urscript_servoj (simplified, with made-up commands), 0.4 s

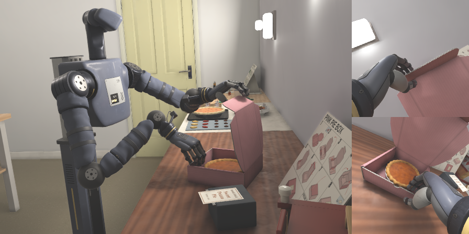R joints 19 19 -42 124 -2 -89 57, 482 -61 860, 16 19 -97, 98 -13 14, 28, tips 15 25 124, 22 69 126, 4 69 125, -12 67 121, -28 70 110. L joints 54 28 -63 110 -27 -55 79, 648 16 1087, 84 -25 -47, -47 7 -88, 30, tips 15 -26 124, 21 -71 125, 4 -71 125, -13 -71 122, -27 -69 109. Torso joints 675. Base. Camera 872 -1203 1298, -36 91 -21, 93 36 -7
right: servoj([0.3323, 0.3282, -0.7289, 2.1633, -0.0347, -1.5479, 1.0009])
right: rq_move(179)
right: set_thumb([0.015, 0.025, 0.124])
right: set_index([0.022, 0.069, 0.126])
right: set_middle([0.004, 0.069, 0.125])
right: set_ring([-0.012, 0.067, 0.121])
right: set_little([-0.028, 0.070, 0.110])
left: servoj([0.9428, 0.4814, -1.0998, 1.9112, -0.4672, -0.9570, 1.3785])
left: rq_move(175)
left: set_thumb([0.015, -0.026, 0.124])
left: set_index([0.021, -0.071, 0.125])
left: set_middle([0.004, -0.071, 0.125])
left: set_ring([-0.013, -0.071, 0.122])
left: set_little([-0.027, -0.069, 0.109])
set_torso([0.675])
set_base([0.000, 0.000, 0.0000])

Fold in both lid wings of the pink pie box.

right: servoj([0.3926, 0.3047, -0.6993, 2.2049, -0.0062, -1.6602, 0.9881])
right: rq_move(177)
right: set_thumb([0.015, 0.024, 0.124])
right: set_index([0.021, 0.069, 0.126])
right: set_ring([-0.012, 0.070, 0.122])
right: set_little([-0.028, 0.072, 0.110])
left: servoj([1.0867, 0.5748, -1.0402, 2.1065, 0.0925, -1.2279, 1.1595])
left: rq_move(176)
left: set_thumb([0.015, -0.024, 0.124])
left: set_index([0.021, -0.070, 0.125])
left: set_middle([0.004, -0.070, 0.126])
left: set_ring([-0.013, -0.070, 0.121])
left: set_little([-0.027, -0.071, 0.109])
set_base([0.000, 0.000, 0.0002])
